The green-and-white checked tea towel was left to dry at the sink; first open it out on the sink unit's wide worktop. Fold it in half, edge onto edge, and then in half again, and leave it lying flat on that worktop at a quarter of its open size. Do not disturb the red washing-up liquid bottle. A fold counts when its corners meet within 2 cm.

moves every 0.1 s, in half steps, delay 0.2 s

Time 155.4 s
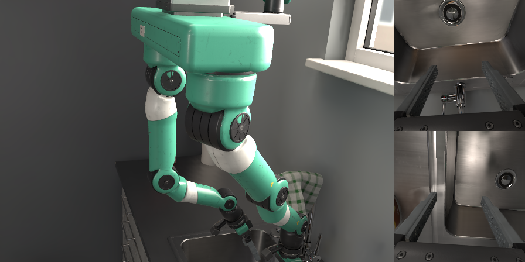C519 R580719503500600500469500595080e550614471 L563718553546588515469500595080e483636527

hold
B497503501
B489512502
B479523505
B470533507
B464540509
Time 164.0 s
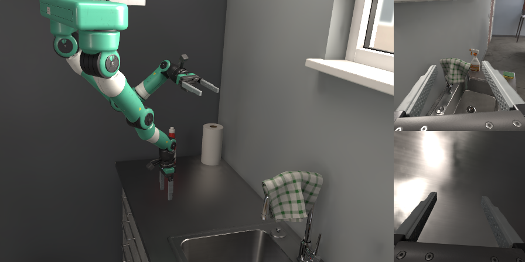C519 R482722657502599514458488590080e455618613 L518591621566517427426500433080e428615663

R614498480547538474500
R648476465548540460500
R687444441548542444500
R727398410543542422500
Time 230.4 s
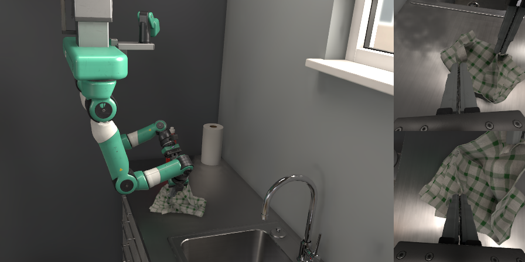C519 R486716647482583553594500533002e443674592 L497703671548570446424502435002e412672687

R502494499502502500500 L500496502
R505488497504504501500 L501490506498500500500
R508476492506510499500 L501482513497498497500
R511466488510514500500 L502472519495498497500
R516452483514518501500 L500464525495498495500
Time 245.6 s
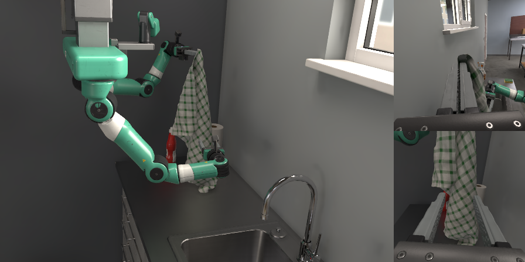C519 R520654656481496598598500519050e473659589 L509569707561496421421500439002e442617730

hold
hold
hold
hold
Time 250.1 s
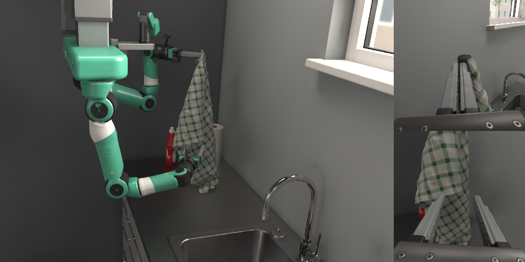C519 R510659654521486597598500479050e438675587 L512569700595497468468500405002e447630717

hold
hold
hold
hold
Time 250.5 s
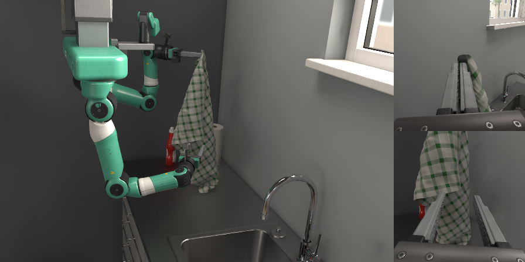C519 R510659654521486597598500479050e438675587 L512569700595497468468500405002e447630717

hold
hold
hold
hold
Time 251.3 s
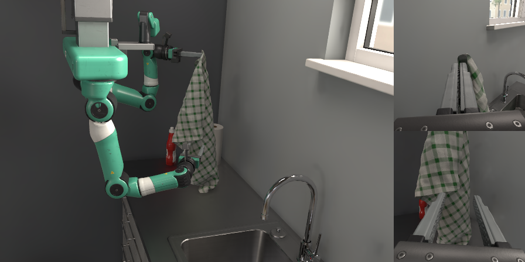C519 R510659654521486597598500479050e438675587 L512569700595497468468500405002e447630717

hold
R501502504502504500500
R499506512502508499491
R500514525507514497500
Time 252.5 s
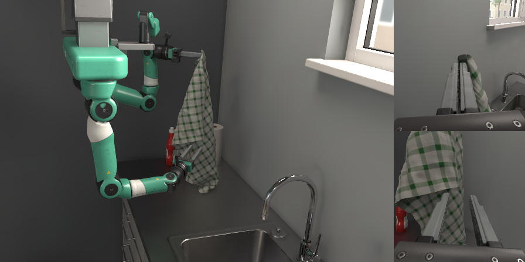C519 R510667667543472586589500455036e429676587 L512569700595497468468500405002e447630717

hold
hold
hold
R500500500
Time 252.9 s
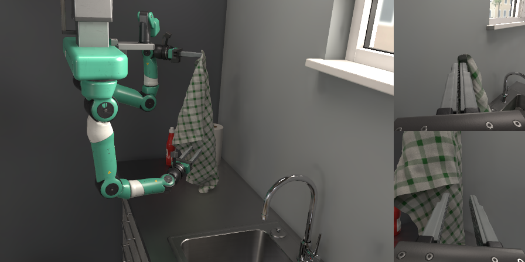C519 R510668669546471584588500452036e429676588 L512569700595497468468500405002e447630717

hold
hold
hold
hold
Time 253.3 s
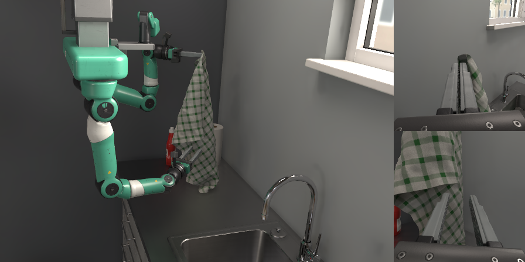C519 R510668669546471584588500452036e429676588 L512569700595497468468500405002e447630717

hold
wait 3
R501498506505502497500
R503498515510504494500
R508498529517506490500
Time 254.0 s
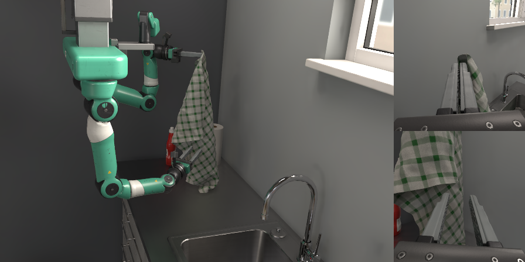C519 R510668669546471584588500452036e430676588 L512569700595497468468500405002e447630717

R511498540522508485500
R516496547528510484500
R517494549529512482500
R517490541526512486500
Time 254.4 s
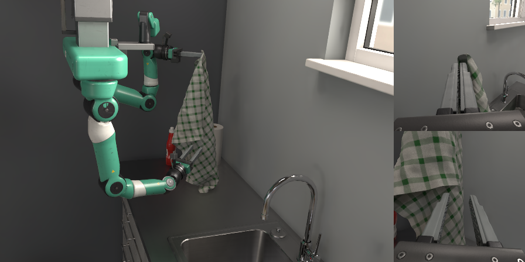C519 R511668674546460579586499449036e436675593 L512569700595497468468500405002e447630717

R513486530519510488500
R510480519512506493500
R505474512
R504470507
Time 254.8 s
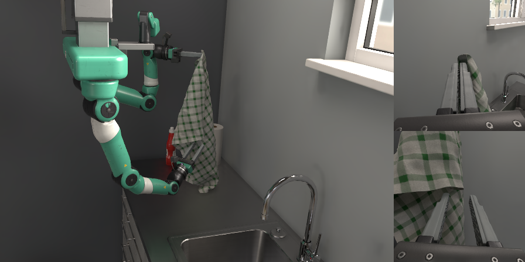C519 R514666680547446570583500444036e445671603 L512569700595497468468500405002e447630717

R503470505
R503470503
R503472505
R501476502
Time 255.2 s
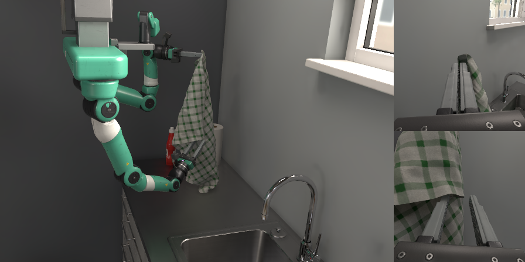C519 R514661682547444568583500444036e444672602 L512569700595497468468500405002e447630717

R501484502
hold
R500496500
R500498500
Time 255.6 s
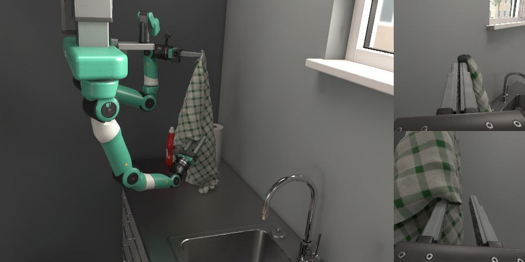C519 R515657682547444569583500444036e443672602 L512569700595497468468500405002e447630717

hold
hold
hold
hold
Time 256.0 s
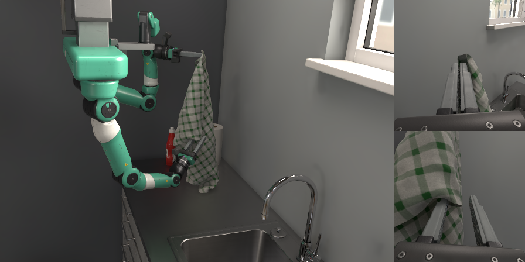C519 R515657682547444569583500444036e443672602 L512569700595497468468500405002e447630717

R500504500
R500512500498498500500
R500522500498496501500
R500532500498492501500
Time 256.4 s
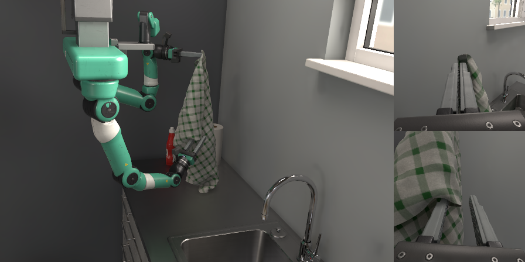C519 R515658682546444569583500444036e444672602 L512569700595497468468500405002e447630717

R497538497497490503500 L497500497
R495544497495488503500 L495500497
R490544491495486503500 L491500494
R487540487493484503500 L488500491
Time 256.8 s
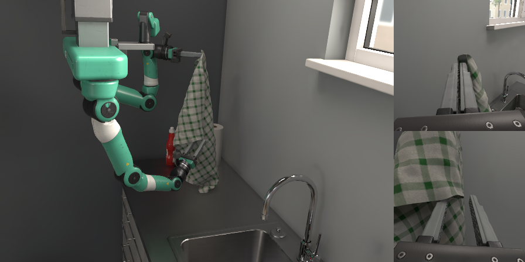C519 R514664682544446572586500448036e446671602 L511569700595497468468500405002e447630717

R481532483493482503500 L484500488
R478526478495482503500 L483500486
R474524478495480503500 L481500483
R474522478495480503500 L479500483
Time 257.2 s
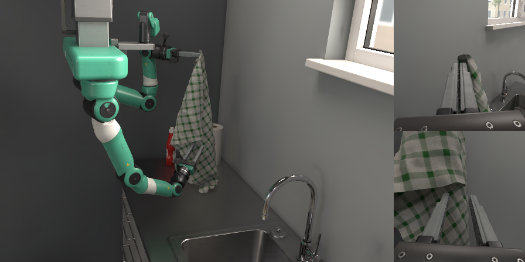C519 R512669679537449577590500457036e446672601 L509569698595497468468500405002e447630717

R475518476496480501500 L479500483
R474518478496482501500 L481500483
R478516480496484501500 L483500486
R481514483496486501500 L486500489
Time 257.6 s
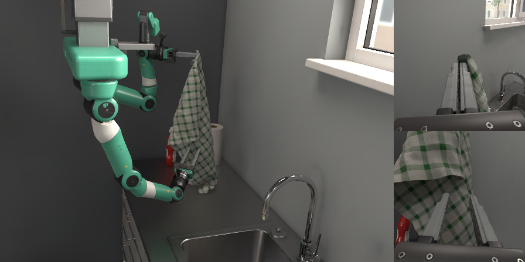C519 R507673675528452583595500468036e445672597 L505569695595497468468500405002e448630717

R486510489 L490500491
R490506489500494500500 L493498494
R493504494500496500500
hold
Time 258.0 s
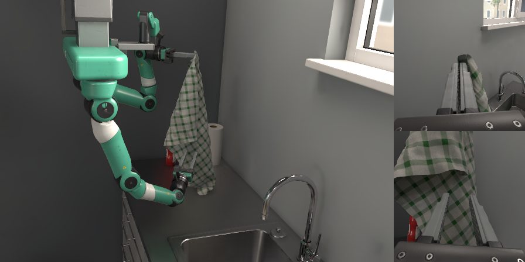C519 R505675673524453585596500473036e445673596 L504569693595497468468500405002e448630717

R500500500 L498500500
hold
hold
hold
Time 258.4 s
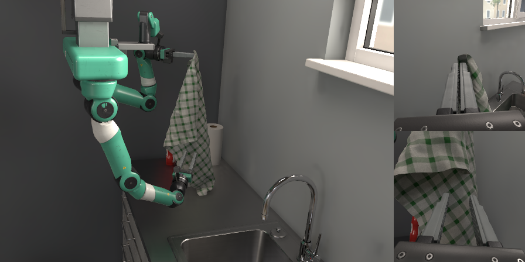C519 R504675673523453585597500474036e445673596 L503569693595497468468500405002e448630717

hold
hold
hold
hold
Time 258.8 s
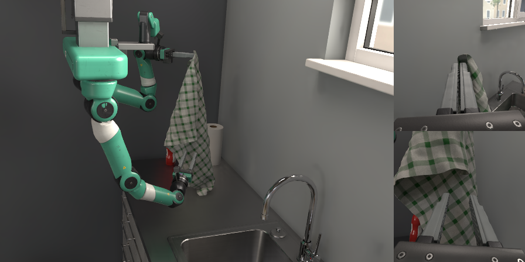C519 R504675673523453585597500474036e445673596 L503569693595497468468500405002e448630717

hold
hold
hold
hold
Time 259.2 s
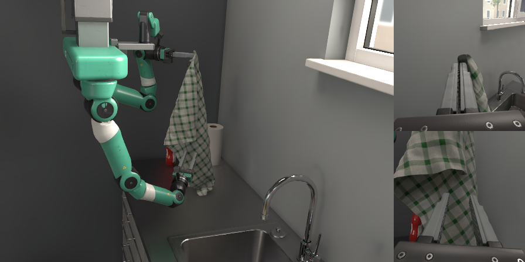C519 R504675673523453585597500474036e445673596 L503569693595497468468500405002e448630717

hold
hold
hold
hold
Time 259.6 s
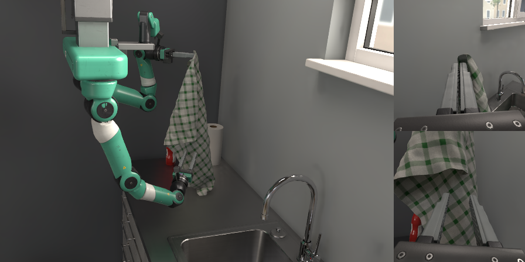C519 R504675673523453585597500474036e445673596 L503569693595497468468500405002e448630717

hold
hold
hold
hold
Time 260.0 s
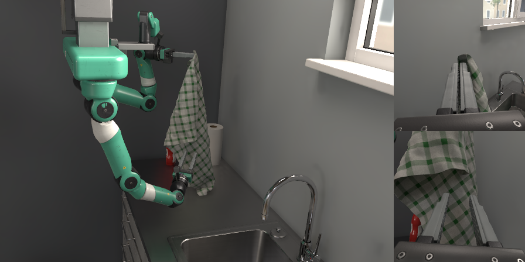C519 R504675673523453585597500474036e445673596 L503569693595497468468500405002e448630717

hold
hold
hold
hold
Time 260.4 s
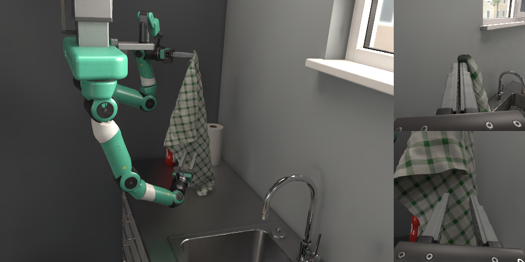C519 R504675673523453585597500474036e445673596 L503569693595497468468500405002e448630717

hold
hold
hold
hold
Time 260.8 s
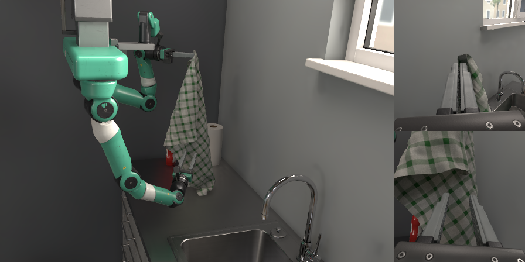C519 R504675673523453585597500474036e445673596 L503569693595497468468500405002e448630717

hold
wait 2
R501496504502500500500
R504490509504500499500
R508480518509498498500
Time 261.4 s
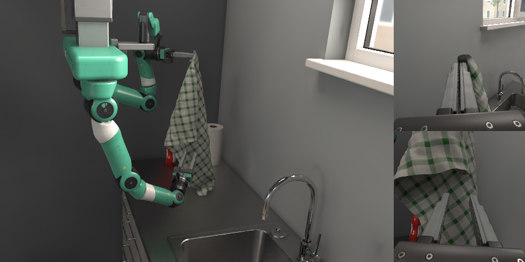C519 R505675673523453585597500474036e445673596 L503569693595497468468500405002e448630717

R512470526513496497500
R515464530515496495500
R517460533517496496500
R515460530515496495500
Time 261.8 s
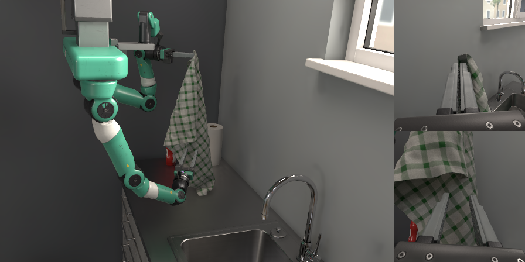C519 R506671676521447582597500475036e451670600 L503569693595497468468500405002e448630717

R512462528513498497500
R509464521509498498500
R505466514
R504466509
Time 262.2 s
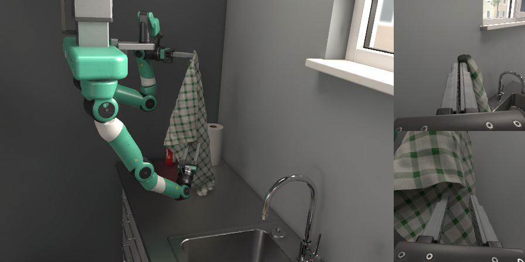C519 R508664681519440578597500477036e457666606 L503569693595497468468500405002e448630717

R501466504
R501468504
R501470504
R501476502
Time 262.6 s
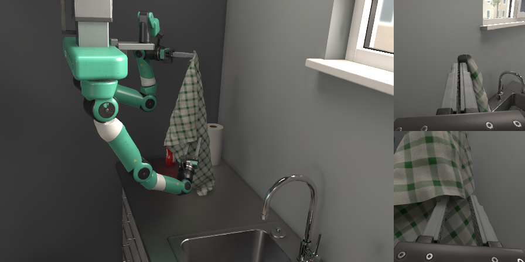C519 R509658682518440578597500477036e454668605 L503569693595497468468500405002e448630717

R500480502
hold
hold
hold
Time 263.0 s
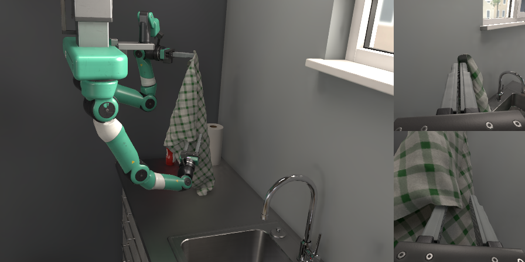C519 R509655683518440578597500477036e452669603 L503569693595497468468500405002e448630717

hold
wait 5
R502500500500500500490
hold
hold
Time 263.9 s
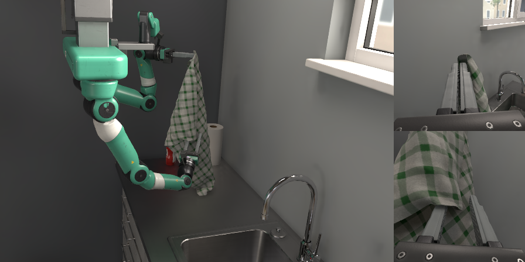C519 R509655683518440578597500477036e452669603 L503569693595497468468500405002e448630717

R500500500
R500500500500500500485
hold
hold
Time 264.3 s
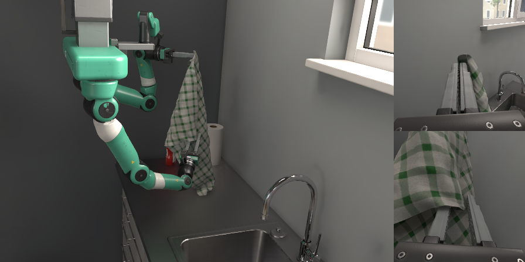C519 R509655683518440578597500477012e452669604 L503569693595497468468500405002e448630717

hold
R500500500500500500495
R500500500500500500495
hold
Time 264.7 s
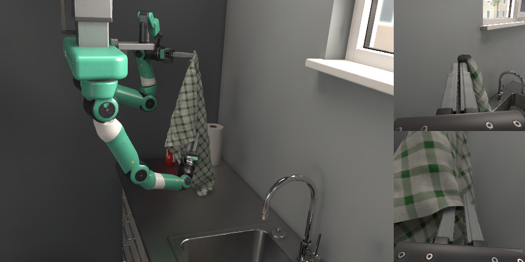C519 R509655683518440578597500477002e452669604 L503569693595497468468500405002e448630717

hold
hold
hold
hold
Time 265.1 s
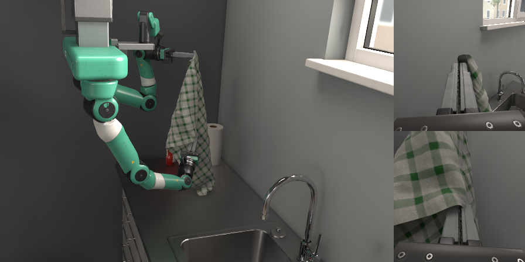C519 R509655683518440578597500477002e452669604 L503569693595497468468500405002e448630717

hold
hold
hold
hold
hold
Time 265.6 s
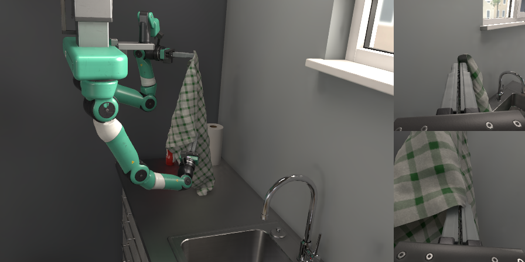C519 R509655683518440578597500477002e452669604 L503569693595497468468500405002e448630717

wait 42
R501496496 L502500500
R504490491498500500500 L503500503
R510482482 L505500505500498498500
R517476473496500501500 L506500508
R523466462496500501500 L508500510
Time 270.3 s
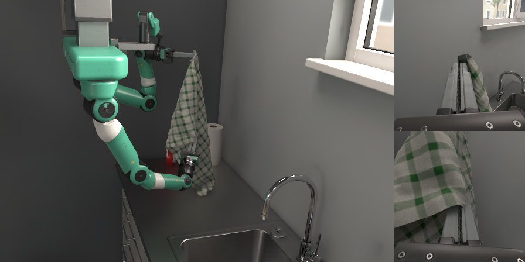C519 R509654682518440578597500477002e452669602 L504569693595497468468500405002e448630717

R528458453494500501500 L511498513
R534446444492500500500 L512498517499496498500
R538438435490500500500 L516500520
R541434430489500502500 L516500520499496498500
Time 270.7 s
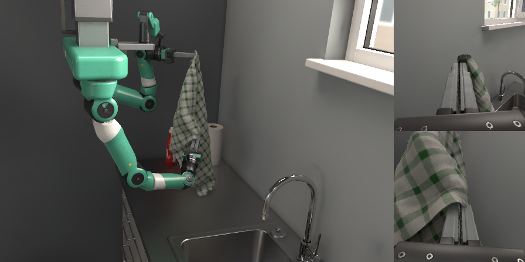C519 R513649676518443580597499477002e450671598 L505569695595496469469500405002e447631717

R542430428489500502500 L518500521
R544428428489502502500 L519500523500496498500
R547426431489502502500 L521500524
R548422435489504502500 L523502524499496498500
